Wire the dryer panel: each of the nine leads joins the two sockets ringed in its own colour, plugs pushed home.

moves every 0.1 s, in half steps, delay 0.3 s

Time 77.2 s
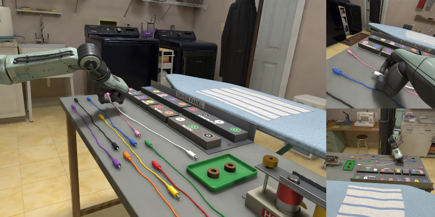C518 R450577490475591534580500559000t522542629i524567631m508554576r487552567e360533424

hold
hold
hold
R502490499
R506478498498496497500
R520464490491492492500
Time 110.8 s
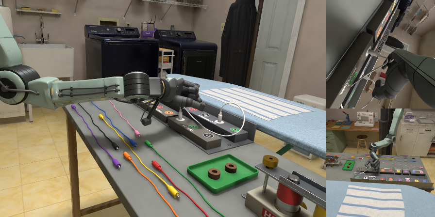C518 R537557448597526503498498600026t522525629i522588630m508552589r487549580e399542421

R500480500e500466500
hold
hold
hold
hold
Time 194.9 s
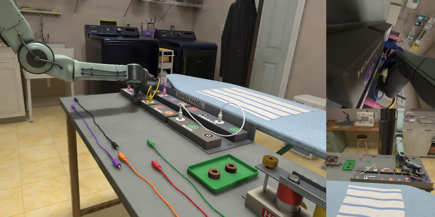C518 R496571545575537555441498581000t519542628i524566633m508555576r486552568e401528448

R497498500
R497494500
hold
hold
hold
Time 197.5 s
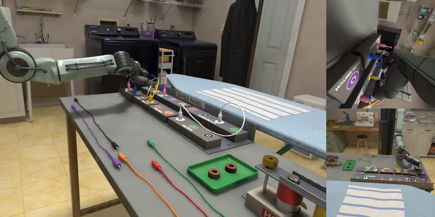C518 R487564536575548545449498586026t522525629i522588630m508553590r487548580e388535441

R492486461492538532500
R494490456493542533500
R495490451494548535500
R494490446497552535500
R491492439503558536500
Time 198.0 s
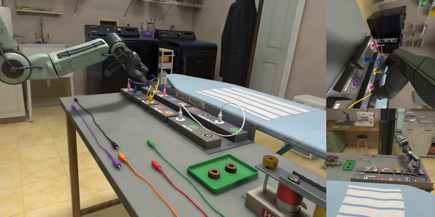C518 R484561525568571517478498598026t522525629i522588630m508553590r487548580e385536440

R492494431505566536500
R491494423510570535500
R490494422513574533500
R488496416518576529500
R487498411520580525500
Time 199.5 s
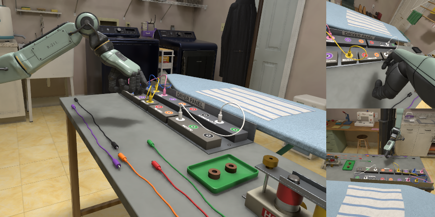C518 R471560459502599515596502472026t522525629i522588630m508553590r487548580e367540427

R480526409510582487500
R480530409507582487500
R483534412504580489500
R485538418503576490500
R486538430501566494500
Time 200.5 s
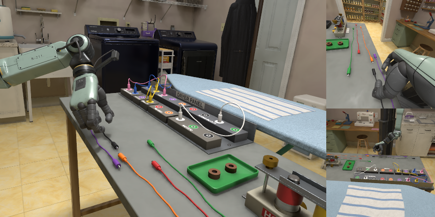C518 R463573412543590500486506401026t522525629i522588630m508553590r487548580e357540423

hold
hold
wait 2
R504506499498506501500t500503500i500497500
R512512499497514502500t500505500i500495500
R523518500497522502500
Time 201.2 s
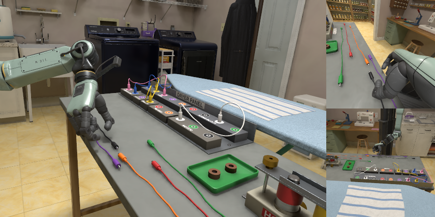C518 R462575408543590494475506403026t522525629i522588630m508553590r487548580e359540424

R530524500494528502500t500503500i501495500
R527528499494528502500t500502500i501495500
R522528498495524504500i501495500
R512524499497514502500t500502500i501495500
R507516499500506500500t500503500i500495500
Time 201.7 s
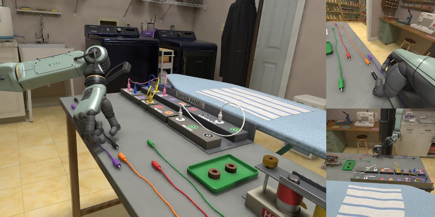C518 R466579407540590485460502408019t522530629i523582630m508553590r487548580e369540426

R502510499t499503500i500495500
Rt499503501i500495500
Rt499504501
Ri500496501
Rt500504501i501496501
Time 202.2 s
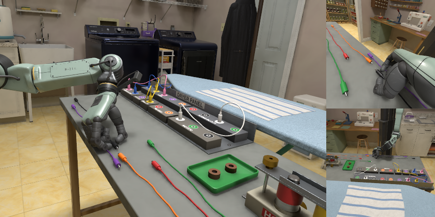C518 R470584407537590478449500414011t523533628i524575630m508553590r487548580e377539428

Rt500504500i501495500
Rt499504500i500495500
R500510500t499501500i500498499m500500499
Rt500506498i501494497m500500497r500501497
Rt501510496i502490495m500499496r500500496
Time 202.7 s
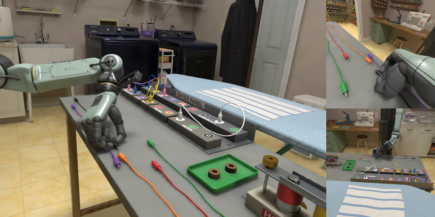C518 R470584407537590478449500414004t523538628i525569631m508553590r487548580e377539428

Rt500511496i502489495m500500496
Rm500500496r500500497
Rm500500496r500500497
Rt501510497m500500496r500500497
Ri502490495m500500496r500501497
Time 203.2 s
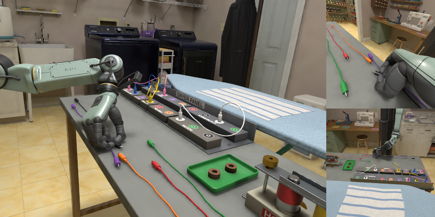C518 R470584407537590478449500414000t523541627i525566629m508552586r487548576e377539428

R500502500500496503500t501515494i502486492m500500496r500501497
R500492500500492503500i502485492m500500496r500501497
R507480499501482504500t501516493i501484491r500501497
R517466499505468509500t503515493i499486492m500501498r500501497
R528464501507454515500t502510496i499490495m500501498
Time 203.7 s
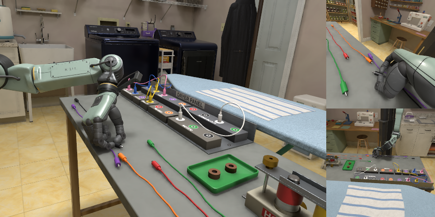C518 R470584407536591479450500414000t523541627i527566630m508553580r487549572e377539428

R537470502506444521500t502507497i499493496m500501498r500501498
R544478504504440525500t502508497i500492496m500501499r500502499
R549482505499436528500t502508497
R552482505496436528500t502509496i502491495
R552484505494434528500t502511495i502489494
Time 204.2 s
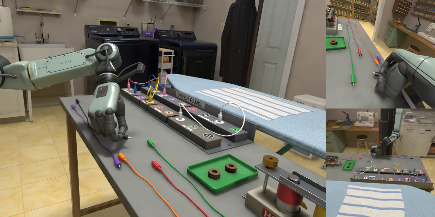C518 R475577408530595494482500402000t521541628i525565631m508554576r487551568e376539427

R553484507491432527500t503514493i503487492r500499500
R555486508485430527500t503516492i503486490
R555486508483428523500t503517491i504484489
R555486508479428522500
R556484510476428518500
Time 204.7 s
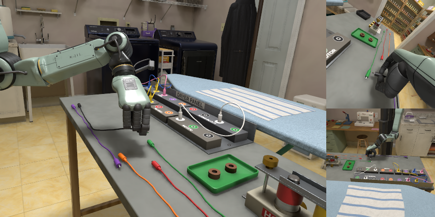C518 R488572410503600501543499410000t521541628i525565631m508554575r487552567e387537427

R556484510474428515500
R556486510473426511500
R554488511472426506500
R551488511471430502500
R550486512472432499500
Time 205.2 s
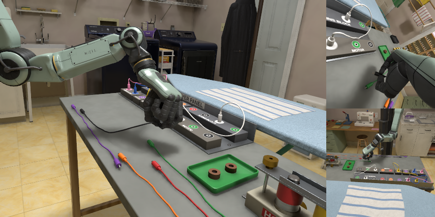C518 R503568411489596476591500457000t521541628i525565631m508554575r487551567e397533427

R547488512474434495500
R546488510474436492500
R542490508476440488500
R539490508480444488500
R535494509483448488500
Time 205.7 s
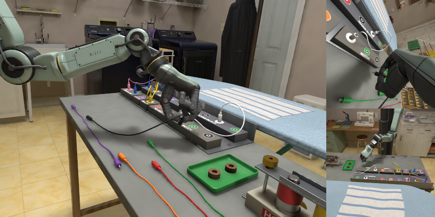C518 R519564413512585449597500523000t521541628i525565631m508554575r487551567e400532426

R533494507485452487500
R532498506486454485500t502516492
R529500505488456484500
R529506505491460485500
R526512505492464486500
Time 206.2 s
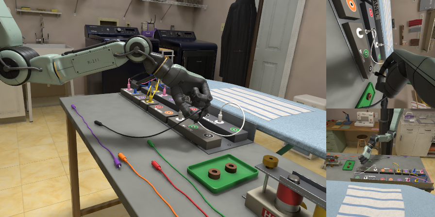C518 R532560415547572449573500568000t521541628i525565631m508554575r487551567e400532423

R520520502494472489500
R514526502497480492500
R508526501498488494500t503516493i503485492
R501520502t502511495i502489494m500500499r500501499
Rt502509497i502492496
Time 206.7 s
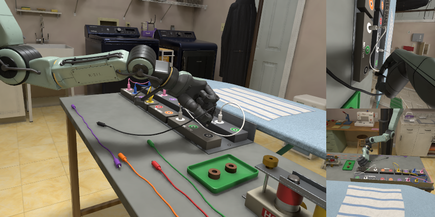C518 R541563417572559464544500590000t521541628i525565631m508554575r487551567e403530418

Ri502491495
Rm500500501r500500501
hold
hold
R497502502499498488500
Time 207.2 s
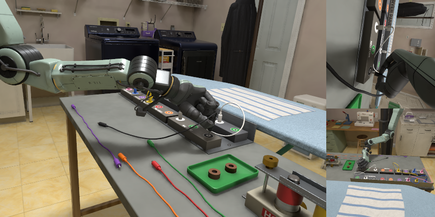C518 R541566417575557467541500591000t521541629i525565631m508554575r487552566e403530418

R494502505497498477500
R491504505496500472500t502510496i501490495
R494502505496502472500t502509496i501491495
R495506504497502477500t502510496i502490495
R497506502498500484500t502509496i502491495
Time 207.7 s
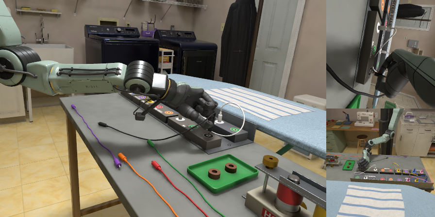C518 R541566417579551467540497592000t521541629i525565631m508554576r487552567e400532418

R498508501
R500510500
R500512500
R498514501
R498512501500500500500t502510496
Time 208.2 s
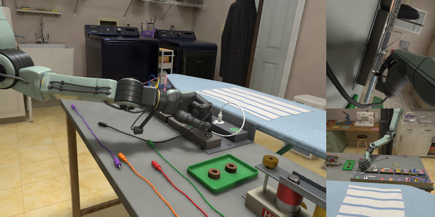C518 R540567418587536465540492591000t521541629i525565631m508554576r487552567e395534419

Rt503512495i502489494
Rt503514494i502487492
Rt504515493i502485491
R499506498t504517492i501484490
Rt504518490i500482488
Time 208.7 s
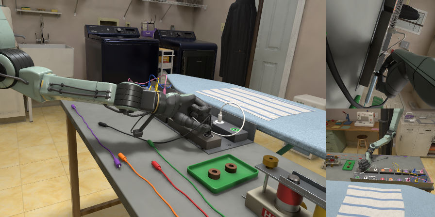C518 R540569418587535465540492591000t520541629i526565631m508554576r487552567e396534419

Rt505518490i502482488
hold
Rt505520489i503480487
R500504500502500499500t507528483i506474480r500499500
R499504498503500498500t507529482i506473479
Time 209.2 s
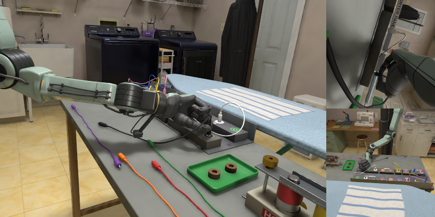C518 R540569418587535465540492591000t520542629i526565631m508554576r487552567e396534419

R499506498
R500508500502500499500
R498514501
R498520501
R498524501
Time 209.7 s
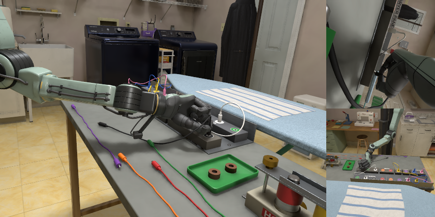C518 R540569418587535466540490591000t520542629i525565632m508554576r487551567e395534419

R500524500
R500530500
R500534500
R500534500
hold
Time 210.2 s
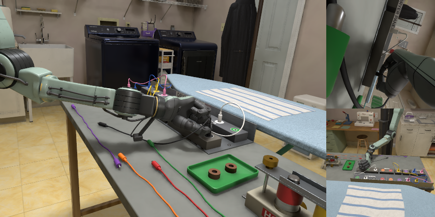C518 R540570418588534466540490591000t519543628i525566632m508554576r487551567e396533419

hold
R500516500
R500504500
R500498500
R500494500
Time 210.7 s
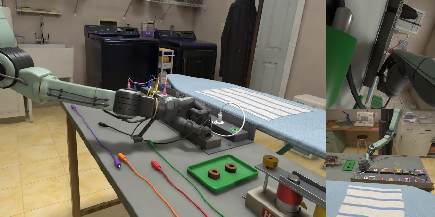C518 R540571418588533466540489591000t517543628i525566632m508554576r487551567e396533419

hold
Rt507527483i506474480
Rt506525485i505476482r500501500
hold
Rt505520489i504480487
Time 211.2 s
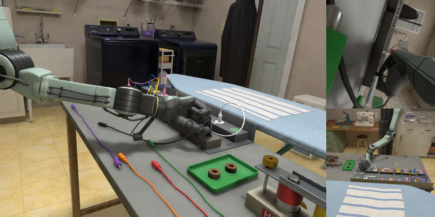C518 R540571418587535466540490591000t519543629i525566632m508554576r487551567e395534419

R499502498t502507497i501492496r500499500
R499506498t500499500i499500500r500499500
hold
Rt500499500i500501500
hold
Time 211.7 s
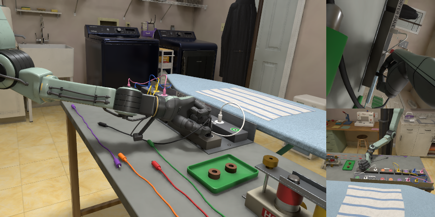C518 R540571418587534466540490591000t519542629i525566632m508554576r487552567e395534419

R500502500t500497500i500502499
R492498503t502493500i500508499m500499504r500499504
R481494508t503489500i499513498m500498508r500497507
R465484514501500502500t503490500i499513499m500498509r500497508
R453476518502500503500t502491500i498510499m500499508r500499507
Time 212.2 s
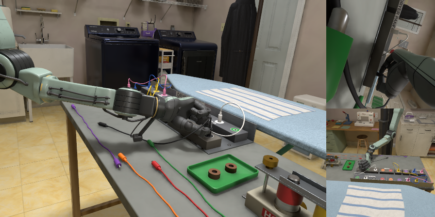C518 R540571418587535466540490591002t518540629i524568632m508554576r487551567e395534419

R448474520505500509500t500492501i498508500m500500506r500500505
R446478519505498516500t500495500i499505500
R447486516508498524500t500498500r500500502
R445496514513500533500t501501500
R441504513516500541500m500500501
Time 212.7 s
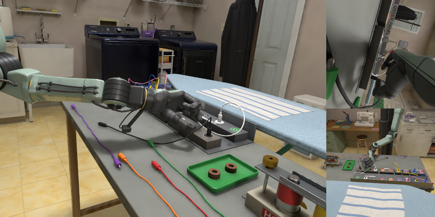C518 R530567422586539467540490591024t522526629i522585630m508552587r487548577e385537421

R434506513518500549500t500501500
R427510516521500557500
R419512517524500560500
R415514518526500563500
R412516520529502566500
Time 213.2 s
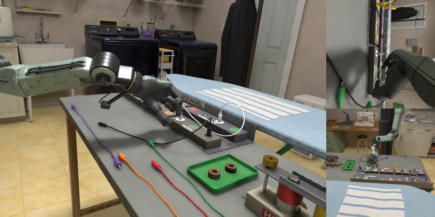C518 R513567426568568474542492590026t522525629i522588630m508552589r487548579e379538422

R406516522531502570500
R402516523532502571500
R408516521531502567500
R418516518529502561500
R433512514524502550500
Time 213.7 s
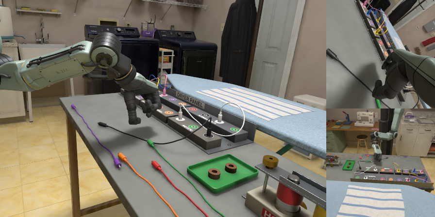C518 R483573433512599498548496588026t522525629i522588630m508552590r487548579e385537419

R450508511518500537500
R468504507514500525500
R482502503508500514500
R492502503502500506500
R498500501
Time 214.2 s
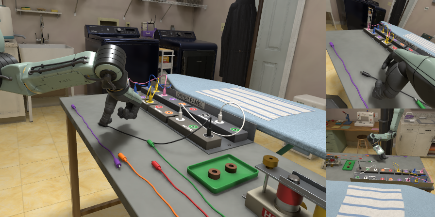C518 R463576438467593519550500586026t522525629i522588630m508552590r487548579e387536417

hold
R500500500
hold
hold
R492508506t500501500i500499500
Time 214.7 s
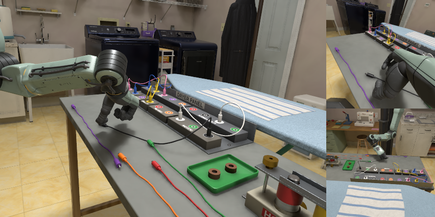C518 R461576439464591521551500586026t522525629i522588630m508552590r487548579e387536417

R481518512t500505500i500496500
R472530516501502502500i500495500
R471536518t500504500i500495500
R480532513t500502500i500495500
R491522507t500502500i500495500
R497512502t500502500i500495500
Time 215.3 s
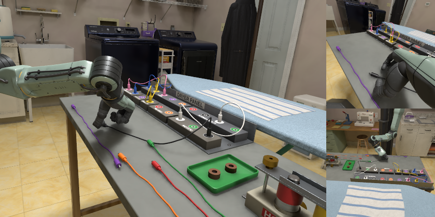C518 R456582442463590522552500586019t522530629i523583630m508552590r487548579e382538419

Rt500503500i501495500
Rt500503501i501495501
Rt499504501i500496501
Rt499504501i500496501
Rt499504500i500495500
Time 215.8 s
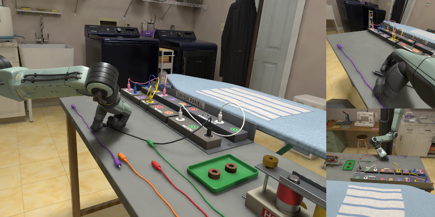C518 R455584442463590522552500586013t523532628i524576630m508552590r487548579e380538419

Rt499504500i501495500
Rt499504500i501495500
R498508501t499504501i501495501
Rt499504501i500496501
Rt499500501i499500500
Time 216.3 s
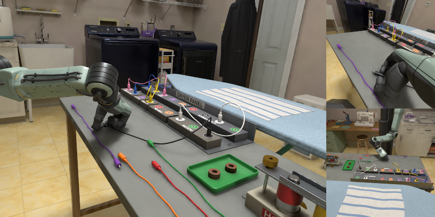C518 R455584443463590522552500586005t523536628i525569630m508552590r487548579e380538419

Rt499503499i500497498m500500499r500500499
R498508501500500500500t500507496i502492495m500500496r500500497
R500498500t501513494i503487492r500500496
R503484500499498498500t501515493i503486491m500500496
R512458503498496494500t501515494i502486493m500500496r500500497
